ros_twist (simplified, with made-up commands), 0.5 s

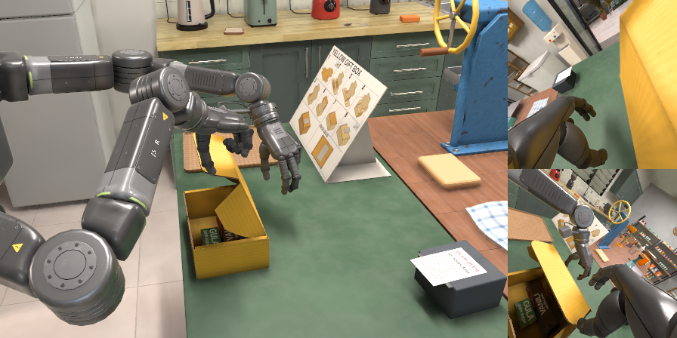R 513 -20 258, 14 10 -98, 81 57 17, 60, tips 15 9 125, 24 84 125, 6 85 125, -10 40 66, -21 39 60. L 634 111 117, -1 0 -100, -48 88 1, 60, tips 15 -10 124, 24 -84 125, 6 -84 125, -10 -41 66, -21 -39 59. Base. Camera 459 -829 688, 11 86 -49, 99 -15 -3

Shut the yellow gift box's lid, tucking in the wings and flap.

right_twist: {linear: {x: -0.008, y: -0.049, z: 0.006}, angular: {x: 0.16, y: -0.29, z: -0.06}}
right_gripper: {position: 0.060}
right_thumb: {thumb_x: 0.000, thumb_y: 0.000, thumb_z: 0.000}
right_index: {index_x: 0.000, index_y: 0.000, index_z: 0.000}
right_middle: {middle_x: 0.000, middle_y: 0.000, middle_z: 0.000}
right_ring: {ring_x: 0.000, ring_y: 0.000, ring_z: 0.000}
right_little: {little_x: 0.000, little_y: 0.000, little_z: 0.000}
left_twist: {linear: {x: -0.040, y: 0.149, z: 0.054}, angular: {x: -0.27, y: -0.22, z: 0.34}}
left_gripper: {position: 0.060}
left_thumb: {thumb_x: 0.000, thumb_y: 0.000, thumb_z: 0.000}
left_index: {index_x: 0.000, index_y: 0.000, index_z: 0.000}
left_middle: {middle_x: 0.000, middle_y: 0.000, middle_z: 0.000}
left_ring: {ring_x: 0.000, ring_y: 0.000, ring_z: 0.000}
left_little: {little_x: 0.000, little_y: 0.000, little_z: 0.000}
cmd_vel: {linear: {x: 0.000, y: -0.001}, angular: {z: 0.001}}
